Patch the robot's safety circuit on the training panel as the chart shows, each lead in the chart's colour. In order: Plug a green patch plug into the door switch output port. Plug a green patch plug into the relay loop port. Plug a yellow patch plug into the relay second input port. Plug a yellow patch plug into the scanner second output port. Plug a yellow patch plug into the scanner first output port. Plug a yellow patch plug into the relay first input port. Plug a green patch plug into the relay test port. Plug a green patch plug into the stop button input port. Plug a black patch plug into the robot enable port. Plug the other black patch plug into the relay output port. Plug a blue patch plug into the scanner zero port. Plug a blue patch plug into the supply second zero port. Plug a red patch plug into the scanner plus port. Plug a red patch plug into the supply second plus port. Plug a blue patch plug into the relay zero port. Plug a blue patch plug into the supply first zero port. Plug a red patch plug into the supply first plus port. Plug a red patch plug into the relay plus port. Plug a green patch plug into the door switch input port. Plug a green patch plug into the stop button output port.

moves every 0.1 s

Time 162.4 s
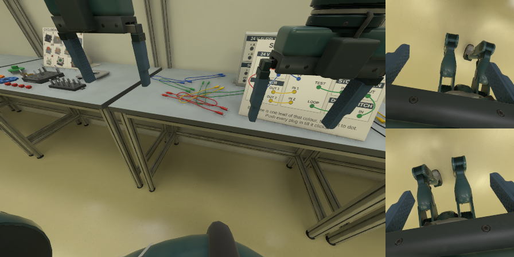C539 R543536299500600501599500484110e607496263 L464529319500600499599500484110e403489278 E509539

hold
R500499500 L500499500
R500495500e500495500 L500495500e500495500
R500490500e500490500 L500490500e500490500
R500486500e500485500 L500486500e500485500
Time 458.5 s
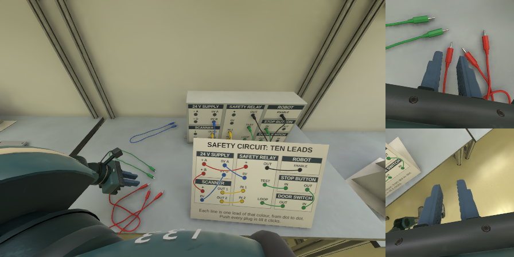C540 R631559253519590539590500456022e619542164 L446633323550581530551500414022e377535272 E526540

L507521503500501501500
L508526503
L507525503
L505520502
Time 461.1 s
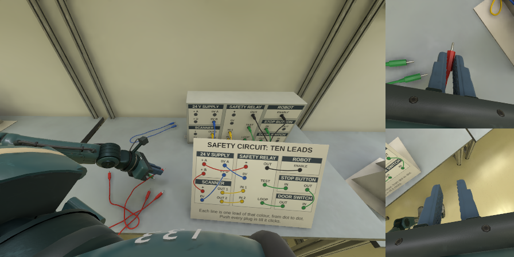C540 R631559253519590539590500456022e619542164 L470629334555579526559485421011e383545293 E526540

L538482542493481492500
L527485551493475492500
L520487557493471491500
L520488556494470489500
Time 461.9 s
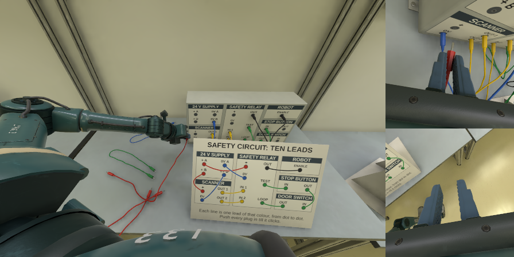C540 R631559253519590539590500456022e619542164 L497619373548570553586451486011e405553319 E526540

L525511514500485491500
L514518508501492494500
L505522503501497498500
L501520501500499500500
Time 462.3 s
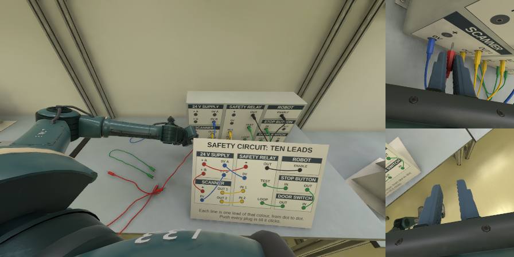C540 R631559253519590539590500456022e619542164 L504626377546565560583444498011e413561323 E526540

L500513501
L500507501
hold
hold
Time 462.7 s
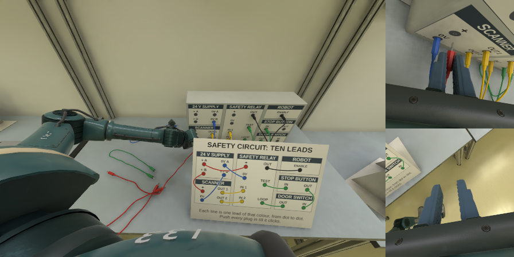C540 R631559253519590539590500456022e619542164 L505630377546565560583444498011e414563323 E526540

L499500499
L499500500
L499499502
L500498504499499500500
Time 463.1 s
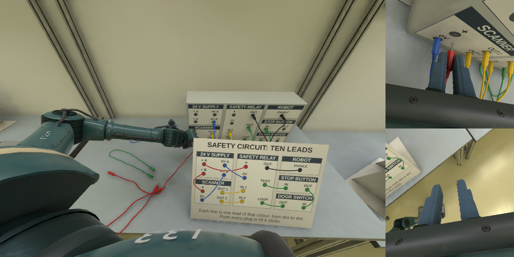C540 R631559253519590539590500456022e619542164 L504629378545566560583444499011e414563323 E526540

L500498506
L500499506500499500500
L500500506
L500500506
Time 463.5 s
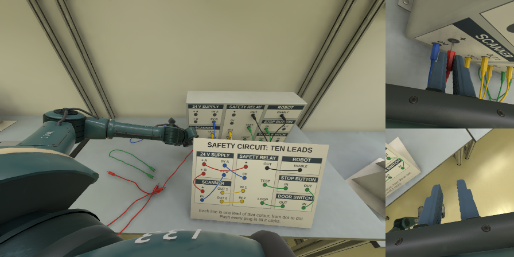C540 R631559253519590539590500456022e619542164 L504629380545566561583444500011e415563323 E526540

L500500506
L500500506
L499499506
L499499508
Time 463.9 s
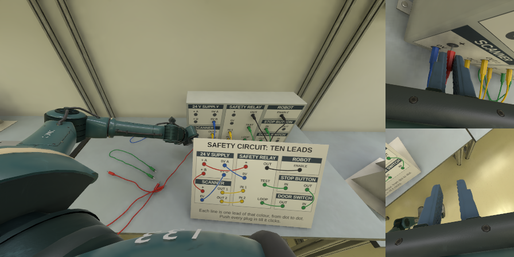C540 R631559253519590539590500456022e619542164 L504629382545566560583444500011e416562324 E526540

L500499509e503496503
L500499509
L500499510
L500499512
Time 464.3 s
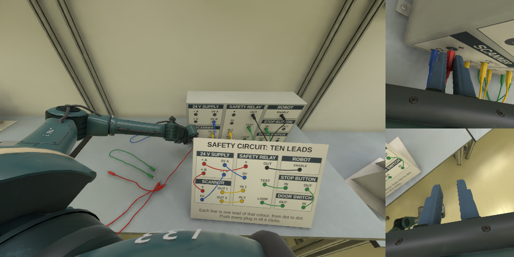C540 R631559253519590539590500456022e620542164 L505629384545567559583444500011e417561325 E526540

L499499513
L500499513
hold
hold
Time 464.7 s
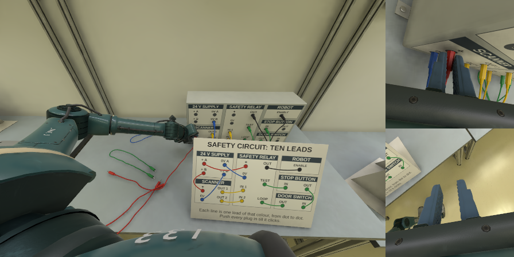C540 R631559253519590539590500456022e620542165 L505629385545567559583444500011e417561326 E526540

hold
L499499506
L499499501502499500511
L499499500
hold
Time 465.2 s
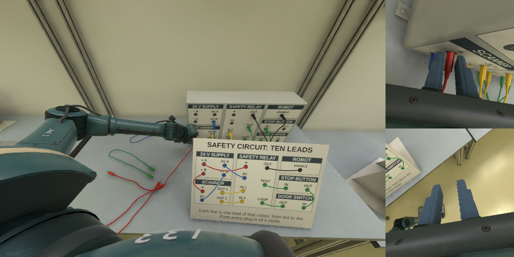C540 R631559253519590539590500456022e619542164 L504629384545566560583444500021e416561324 E526540

hold
hold
hold
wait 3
L500501499
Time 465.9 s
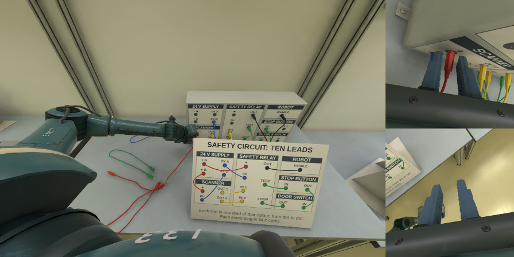C540 R631559253519590539590500456022e619542164 L504629384545566560583444500022e416561324 E526540

hold
hold
hold
L498496498
L496492494
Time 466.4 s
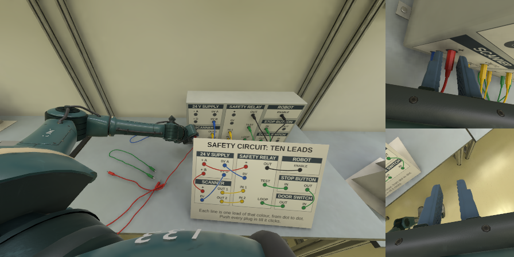C540 R631559253519590539590500456022e619542164 L504628383545566560583444500022e416561324 E526540

L490486490
L482482487500499501503
L470484489499496505500
L458491495498492509500
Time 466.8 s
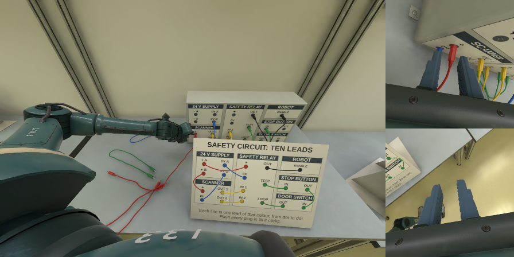C540 R631559253519590539590500456022e619542164 L496622379541567561585447502025e408557320 E526540

L445500505496486513500e484485491
L436506513494481516500
L431508519491478518500
L431508519489476517500
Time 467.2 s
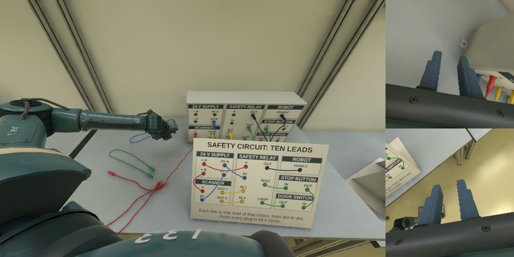C540 R631559253519590539590500456022e619542164 L470623383509579561590468528025e403552317 E526540

L437507517488477515500
L446507514489480512500e508496507
L462504510492486509500
L477502506495491505500
